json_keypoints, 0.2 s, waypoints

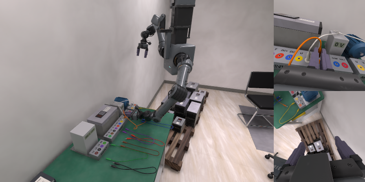R 313 -185 483, 18 5 -98, 61 -79 7, 94. L 550 266 84, 83 -53 -16, -54 -84 0, 10. Base. Camera 605 1297 817, -14 -88 -45, -99 17 -2
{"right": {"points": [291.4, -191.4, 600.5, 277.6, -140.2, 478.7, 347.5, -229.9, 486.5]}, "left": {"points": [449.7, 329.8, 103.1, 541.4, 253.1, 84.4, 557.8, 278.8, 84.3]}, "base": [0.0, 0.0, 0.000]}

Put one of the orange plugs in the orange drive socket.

{"right": {"points": [291.4, -191.5, 600.7, 277.6, -140.3, 478.8, 347.5, -230.0, 486.6]}, "left": {"points": [449.7, 329.8, 100.3, 544.1, 257.4, 81.4, 555.0, 274.5, 81.3]}, "base": [0.1, 0.0, 0.000]}
